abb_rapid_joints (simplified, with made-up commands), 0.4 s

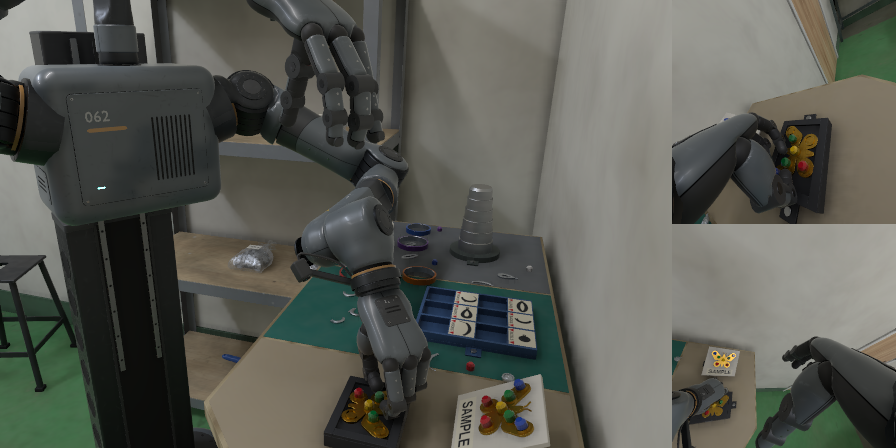R joints 101 43 -55 79 -109 95 -126, 585 17 372, 0 0 -100, 100 0 0, 96, tips 17 -13 122, 29 106 123, 6 107 125, -18 107 121. L joints 44 50 -57 109 34 -65 54, 605 100 19, 0 1 -100, -97 25 0, 11, tips 17 -27 108, 26 -65 109, 6 -44 71, -13 -41 63. Torso joints 635. Base. Camera 972 -285 440, -73 60 -33, 63 77 1
T_ROB_R: MoveAbsJ [100.6,42.8,-55.5,78.6,-109.3,95.1,-126.2], v10, fine, tool0;
T_ROB_R: g_MoveTo 96.0;
T_ROB_R: Set_thumb [16.9,-12.7,121.9];
T_ROB_R: Set_index [29.1,106.0,123.5];
T_ROB_R: Set_middle [5.6,107.0,124.6];
T_ROB_R: Set_ring [-18.0,106.8,121.1];
T_ROB_L: MoveAbsJ [43.5,49.8,-57.4,108.6,33.5,-64.5,53.7], v10, fine, tool0;
T_ROB_L: g_MoveTo 11.4;
T_ROB_L: Set_thumb [17.1,-26.5,107.5];
T_ROB_L: Set_index [25.6,-64.9,108.8];
T_ROB_L: Set_middle [5.6,-43.9,71.3];
T_ROB_L: Set_ring [-13.2,-40.9,63.3];
Set_torso [634.8];
Set_base [0.0,0.0,0.0];

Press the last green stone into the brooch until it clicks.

T_ROB_L: MoveAbsJ [43.8,50.2,-56.9,109.5,34.2,-65.3,53.6], v20, fine, tool0;
T_ROB_L: g_MoveTo 10.0;
T_ROB_L: Set_thumb [16.8,-27.5,107.9];
T_ROB_L: Set_index [25.9,-65.3,108.8];
T_ROB_L: Set_middle [5.6,-43.7,74.4];
T_ROB_L: Set_ring [-13.3,-40.7,65.9];
